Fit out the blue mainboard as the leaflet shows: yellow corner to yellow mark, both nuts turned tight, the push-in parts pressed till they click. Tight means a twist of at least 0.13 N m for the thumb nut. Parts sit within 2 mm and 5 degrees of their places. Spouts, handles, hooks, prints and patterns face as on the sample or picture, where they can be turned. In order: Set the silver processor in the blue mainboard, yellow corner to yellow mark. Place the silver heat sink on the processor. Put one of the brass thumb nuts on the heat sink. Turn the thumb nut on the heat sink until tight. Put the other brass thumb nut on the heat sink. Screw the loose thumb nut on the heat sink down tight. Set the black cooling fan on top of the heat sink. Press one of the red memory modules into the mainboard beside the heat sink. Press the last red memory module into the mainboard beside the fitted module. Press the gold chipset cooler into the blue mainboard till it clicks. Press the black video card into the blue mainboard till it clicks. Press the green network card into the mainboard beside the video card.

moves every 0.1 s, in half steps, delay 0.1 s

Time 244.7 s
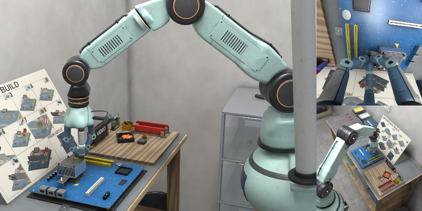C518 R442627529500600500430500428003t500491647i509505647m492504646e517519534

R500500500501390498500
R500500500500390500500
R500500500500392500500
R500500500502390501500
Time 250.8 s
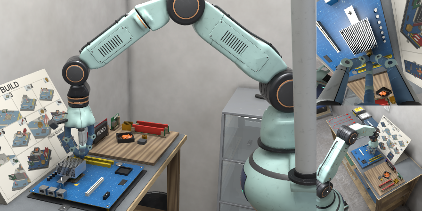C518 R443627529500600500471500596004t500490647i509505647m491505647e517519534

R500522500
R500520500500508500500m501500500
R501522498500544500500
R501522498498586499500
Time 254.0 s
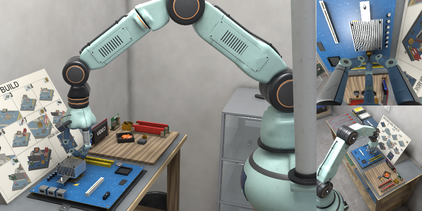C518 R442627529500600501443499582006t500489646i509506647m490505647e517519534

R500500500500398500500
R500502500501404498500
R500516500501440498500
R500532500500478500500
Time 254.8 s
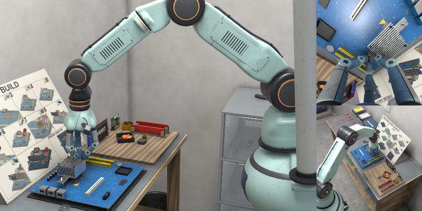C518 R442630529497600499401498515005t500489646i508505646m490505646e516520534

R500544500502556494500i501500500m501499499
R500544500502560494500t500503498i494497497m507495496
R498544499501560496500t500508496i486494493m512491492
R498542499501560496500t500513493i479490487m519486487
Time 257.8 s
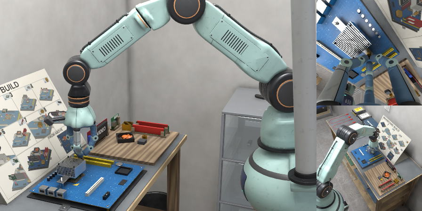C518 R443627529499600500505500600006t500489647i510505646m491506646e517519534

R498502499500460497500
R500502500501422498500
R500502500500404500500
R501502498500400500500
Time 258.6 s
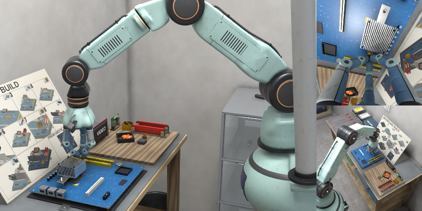C518 R442627529500600500417500555006t500489647i510505646m490506646e517520534

R500518500500440500500
R500532500
R500538500
R503544500501504498500i503502502
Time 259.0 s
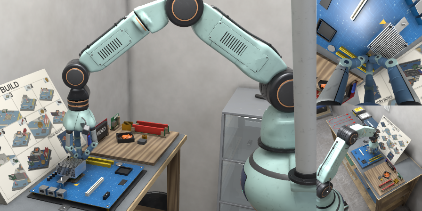C518 R442630529500600500401500513004t500490646i507504644m491506646e516521534

R500546500501524498500t500499501i504502503m500499501
R500546500501546496500
R500546500501558496500i505503504
R500546500501560496500t500498502i505504505
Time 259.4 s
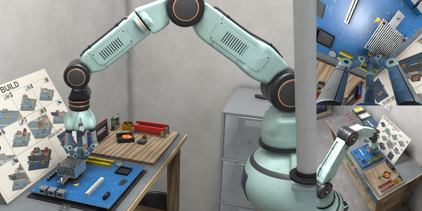C518 R442630529499600499406499534003t500490645i508503644m492507646e516521534

R500546497500560497500i505505506m497497502
R500546497500560497500m496496502
R498546499500560497500t500496503i506507507
R498546499500560497500t500495503i506508507m495495501
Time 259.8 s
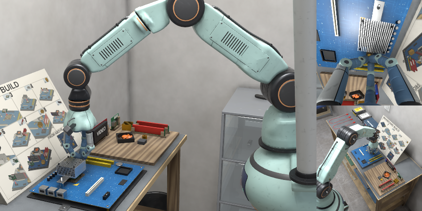C518 R442630529499600500428500570003t500491645i508502644m494509646e516521534

R498546499500560497500i506509507
R501546498501560496500t500495503i507511507m494494501
R501546498501562496500t500494504i508512508
R501546498500562497500i508513508
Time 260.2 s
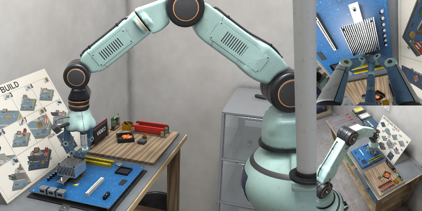C518 R442630529499600500459500591003t500491645i508500644m494510646e516521534

R503546500500560497500i509514508
R503544500499558494500t500493504i510516509m494491502
R503524500499538494500i511517509m494490501
R504504501t500496502i512518510m494489501
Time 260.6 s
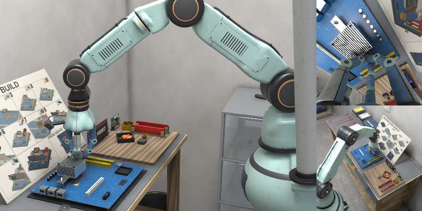C518 R442630529499600500503500600006t500488648i507498644m492510647e516521534

R503492500t500497501i513520509m494489500
R502486501t500499500i511520507
R500488500i501504500m503503499
R500494500t500503498i493492495m504506499
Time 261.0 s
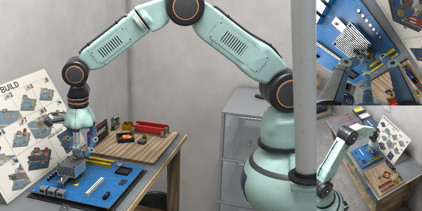C518 R442627529501600500506500600020t500485649i518517653m486499647e517520534

Rt500503498i492489494
Ri495492496m502503500
R503498503500498500500t500496499i502499498m496504500
R513486516500482500500t500493500i506502499m493504500
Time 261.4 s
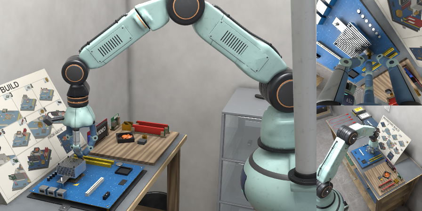C518 R442627529501600500506500600008t500488647i511507647m490505647e517519534

R525476533498462499500
R535482546497448500500m496502500
R540494553497440500500
R538500551498440499500
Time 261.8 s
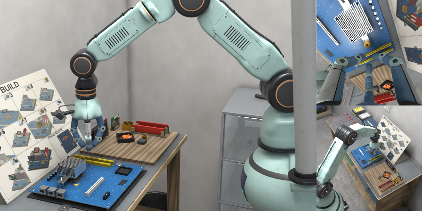C518 R447623535500600499482501598021t500481647i516509646m484509646e521515537

R538500549498438499500
R536500544497438500500
R535500546497438500500
R532500543497438500500
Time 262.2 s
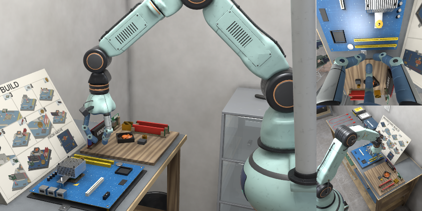C518 R456623547501600496436503576022t500481647i516509646m483509646e526510542

R531502541497438500500
R531502541497438500500
R531500541497438500500
R531502541497438500500
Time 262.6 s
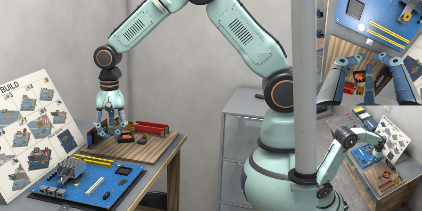C518 R463623556502600494408504539022t500481647i516509646m483509646e530507547

R531502541496438502500
R530500539496438502500
R531500541497438503500
R531502541497438503500
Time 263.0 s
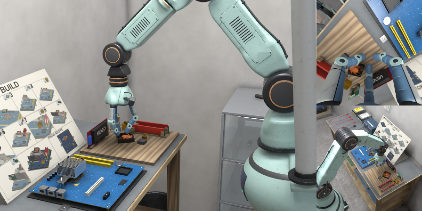C518 R470623564503600492400503494022t500481647i516509646m483509646e533505550

R531500541496438502500
R533502542496438502500
R533504545496438505500
R536506547496438505500
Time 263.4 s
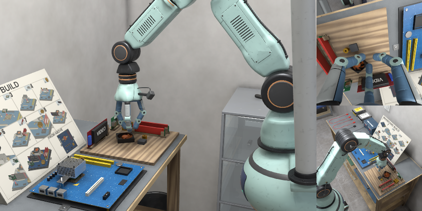C518 R476623572504599491411500455022t500481647i516509646m483509646e536504554

R536510547495438503500
R538518549495438503500
R536528547496440505500
R528540535496450505500
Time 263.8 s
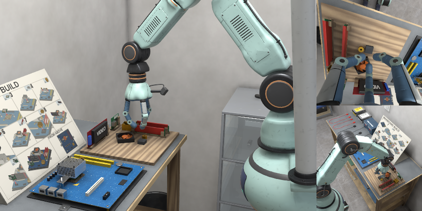C518 R485626584505599488445493417022t500481647i516509646m483509646e538504559

R517546521497464503500
R507530508499482502500
R502510501
hold
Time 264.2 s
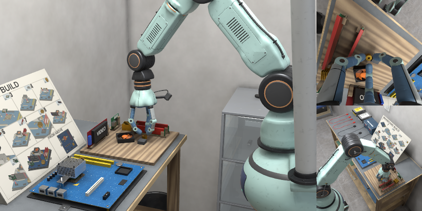C518 R489633587506599487464490407022t500481647i516509646m483509646e536508564

hold
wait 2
R497498500
hold
hold
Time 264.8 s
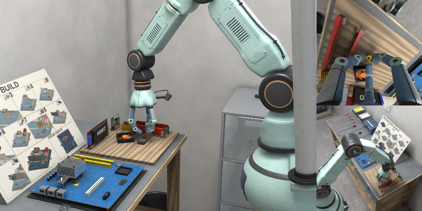C518 R488633587506599487464490407022t500481647i516509646m483509646e536508564

hold
R498510499
R498518499500498500500
R498522499
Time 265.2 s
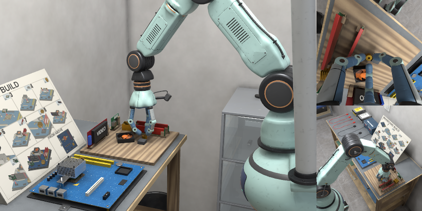C518 R488635587506599487464490407022t500481647i516509646m483509646e535508564

R500518500
R500512500
hold
hold
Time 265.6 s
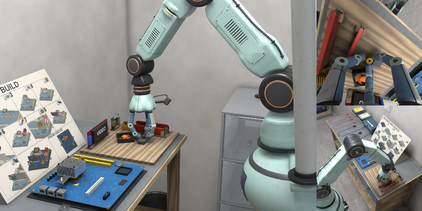C518 R488638587506599487465490407022t500481647i516509646m483509646e533510565

Rt500506500i496498500m504498500
hold
Rt500506500i496498500m504498500
R500498500t500501500i499500500
Rt500504497i495497497m505497497
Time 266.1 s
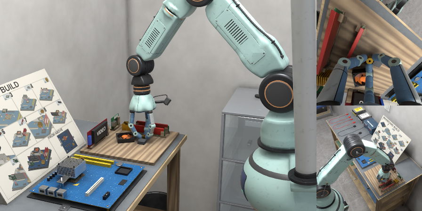C518 R488638587506599487465490407016t500486647i514508647m486508647e533510565

Rt500508496i490494495m510495495
Rt500511495i487492493m513493493
Rt500510495
hold
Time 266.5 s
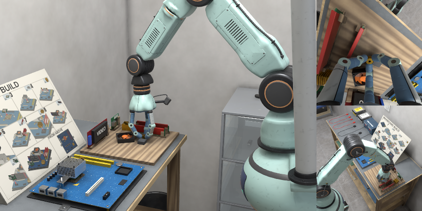C518 R488637587506599487465490407013t500487646i513508646m487507646e533510565

Ri489493494m512493493
R500498500
R500482500
R498464496500496500500
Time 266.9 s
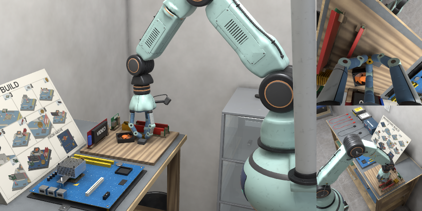C518 R488637587506599487465490407012t500487646i513507646m487507646e533510565

R489448481500490500500
R478442464502486501500
R462448442502480501500
R451460424500476500500
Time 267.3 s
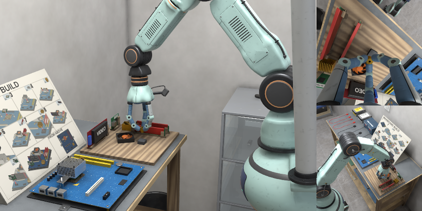C518 R486629585506599488470490405012t500487646i513507646m487507646e537505560

R444474416500474500500
R444484414500470500500
R442490412500468500500
R442494412502468501500
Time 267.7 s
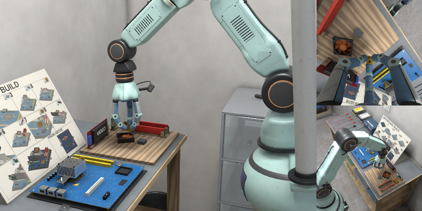C518 R474621566508599490491491401012t500487646i513507646m487507646e534505552

R442500412500468500500
R441500411499466502500
R442502412499466502500
R443500411500466500500
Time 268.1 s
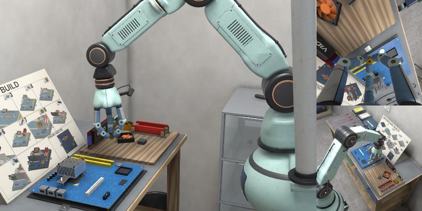C518 R461620547510599494516492402012t500487646i513507646m487507646e527509544

R443500411500468500500
R441500411498468499500
R442500412498470499500
R442502412497470500500
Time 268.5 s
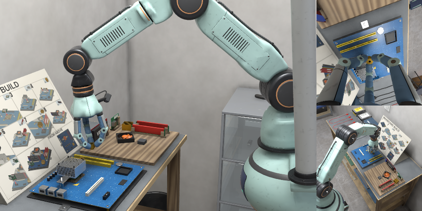C518 R449620528512599496539492408012t500487646i513507646m487507646e518518535

R445504415499474502500
R451508424500478500500
R457516435498482499500
R468526451498486499500
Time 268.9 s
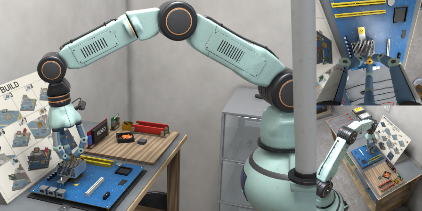C518 R437621510514599499557491418012t500487646i513507646m487507646e510530525

R481532472499492502500
R492532488499496502500
R497520497
hold
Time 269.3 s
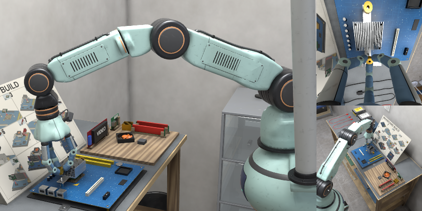C518 R432627503514599499563490423012t500487646i513507646m487507646e505540521

hold
hold
R502500501499500502500
R503502503497500503500
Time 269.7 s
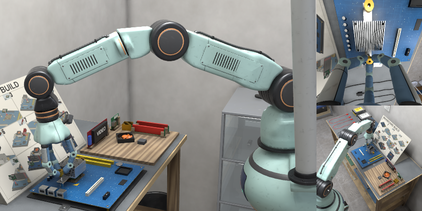C518 R432628503514599499563490423012t500487646i513507646m487507646e505541521

R505504504
R503506503
R500504500
hold
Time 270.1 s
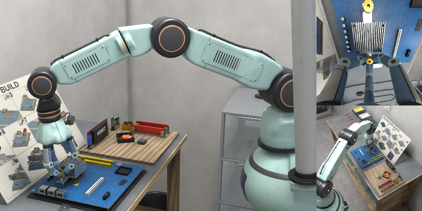C518 R433629504512599497563490423012t500487646i513507646m487507646e506539522

hold
hold
R501506498502498501500t500508496
R501510498503498500500
R500512500
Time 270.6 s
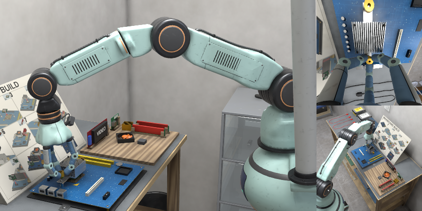C518 R433630504512599498563491423012t500487646i513507646m487507646e506539521

R500512500
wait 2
Rt500507497i491496495m509495495
R500502500t500502499i497499499m503498499
Rt500499500i501501500m499501500
Rt500497500i503501500m497502500
Rt500496500i503501500m497502500
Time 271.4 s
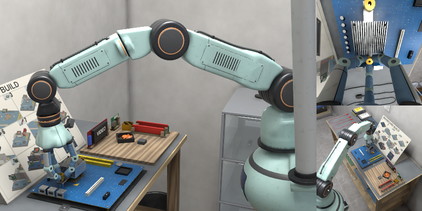C518 R433631504513599499563491423014t500486646i513508646m486507646e505540521

Ri503501500
Rm499500500
Rm501500500
Ri503501501
hold
R500496500i504501501
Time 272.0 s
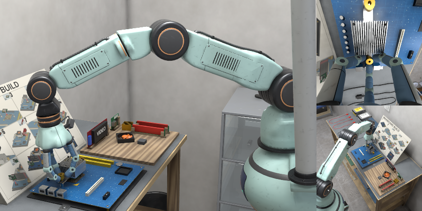C518 R433631503513599499563491423020t500482647i515509646m484509646e505541521

R502482501
R502470501
R500478500t500499500i499500500m499500500
R498492499
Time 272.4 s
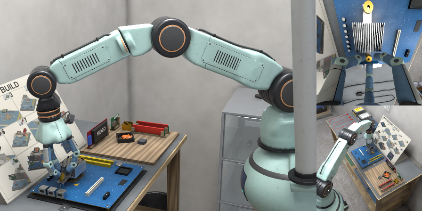C518 R433628504513599499563491423022t500482647i518510647m484509646e506539521

Rt500499500m499501500
hold
R500500500500502503500t500505500i496498500m504498500
R503498500502502514500
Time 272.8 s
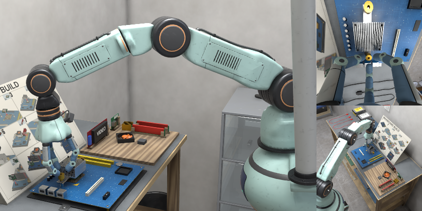C518 R433627504513599499563491423022t500481647i517510646m484510646e506538521

R504494498503498525500t500505500i496497500
R504494498502482520500t500505500i496497500m504498500
R501496498499470507500t500505500i496497500m504498500
R498500499500478500500i496498500m504498500
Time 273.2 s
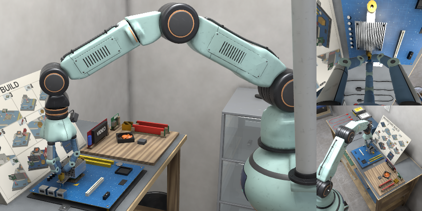C518 R433626503500600500570500428010t500488647i512507647m488507646e511530521

Rt500503499i495497498m504497498
R502500501500498500500t500510494i486492492m513492492
R502500501t500499500i499500500m501499500
R500508500t500498501m499501502
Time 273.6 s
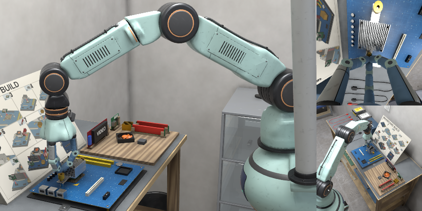C518 R433626503500600500575500433000t500493645i506503645m494504644e511529521

R498518499
R500520500
R500516500500508500500
R500516500500542500500
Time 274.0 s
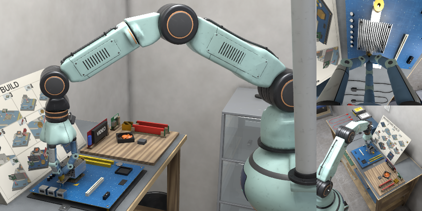C518 R433628503500600500574500433002t500490646i508504646m492504646e510530521

R499516502500582500500i501501501
R499516502498600499500m499501501
R500516503498606499500
R500516503498606499500i501502502
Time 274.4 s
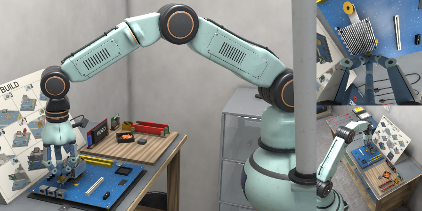C518 R433628503499600500525500403002t500490646i508504646m493504646e510530521

R500514503500606497500m498501502
R502514501500606497500
R500516500500606500500
R500516500500604500500i502503502
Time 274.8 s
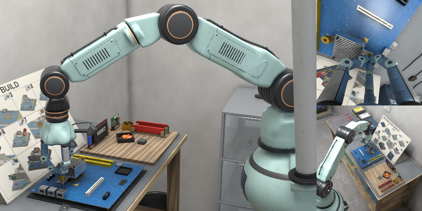C518 R433628503499600500450499414002t500490646i508503646m493505646e510530521

R502516501498606499500
R502514501498606499500i502504503m497501502
R502514501498606499500
R502516501498604499500
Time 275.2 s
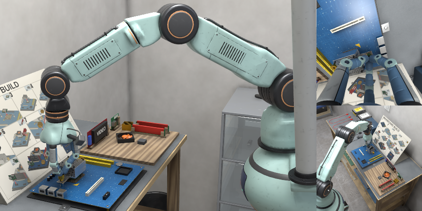C518 R433628503499600500403499474002t500490646i507503646m492504646e510530521

R502516501498604499500i503505503
R502516501497604497500
R500516500497606497500
R501516498498606499500i504506503m497501502
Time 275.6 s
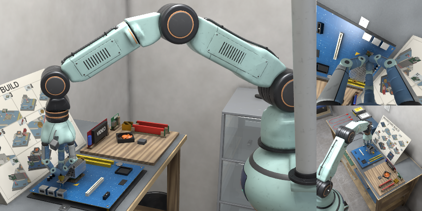C518 R433628503499600500412499548002t500490647i507503646m492504646e510530521

R501516498498606499500
R501516498498604499500
R500516500498606499500m497501503
R500516500498606499500
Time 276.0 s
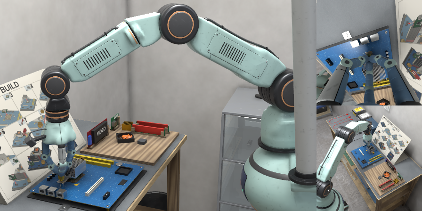C518 R433628503499600500472500596002t500490647i507504646m492505646e510530521

R500516500498606499500i505506503m496501503
R500516500498606499500
R498516499498606499500
R500516500498604499500
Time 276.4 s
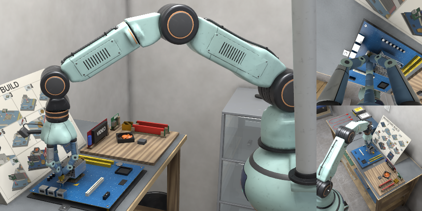C518 R433628503500600500539500592002t500490646i508504647m493505647e510530521

R500514500500598500500
R500506500500562500500i505506503m495501503
R500494500500524500500m494501503
R499488502m494500502
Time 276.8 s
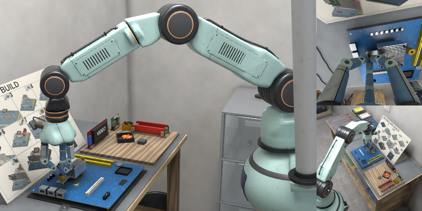C518 R433628503500600500586500551003t500490646i508505647m493505647e510530521

R500486500500500500500i501500500m498500500
Ri498497498m503499498
R500498500i497495498
Ri497496498
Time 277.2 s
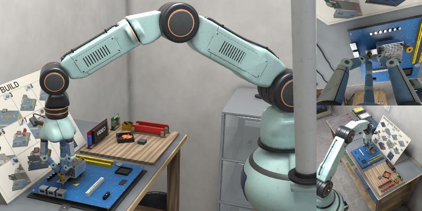C518 R433626503500600500587500549007t500490647i511508648m490505648e511529521

R500500500i498498499
hold
R500502500
R498506499500492500500
R500506497500454500500
